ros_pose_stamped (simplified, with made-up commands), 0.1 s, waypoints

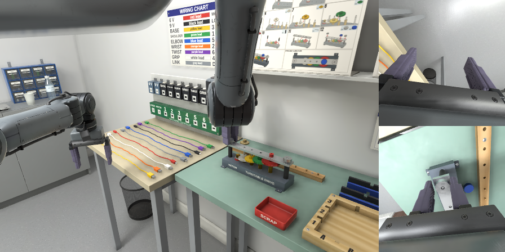R 506 -393 885, 0 0 -100, 45 -89 0, 33. L 481 108 876, 0 0 -100, 0 100 0, 94. Base. Camera -295 -109 1261, 93 -15 -35, -18 -98 -5
right_pose: {position: {x: 0.5059, y: -0.3929, z: 0.8853}, orientation: {x: 0.972, y: 0.234, z: -0.001, w: 0.001}}
right_gripper: {position: 0.0331}
left_pose: {position: {x: 0.4810, y: 0.1078, z: 0.8757}, orientation: {x: 0.000, y: -1.000, z: 0.000, w: 0.000}}
left_gripper: {position: 0.0940}
base: {forward: 0.0000, left: 0.0000, turn_left: 0.000}

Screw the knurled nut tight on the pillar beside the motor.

right_pose: {position: {x: 0.5063, y: -0.3934, z: 0.8854}, orientation: {x: 0.840, y: 0.543, z: -0.001, w: -0.002}}
left_pose: {position: {x: 0.4814, y: 0.1083, z: 0.8763}, orientation: {x: 0.000, y: -1.000, z: 0.000, w: 0.000}}
base: {forward: -0.0003, left: -0.0003, turn_left: 0.000}
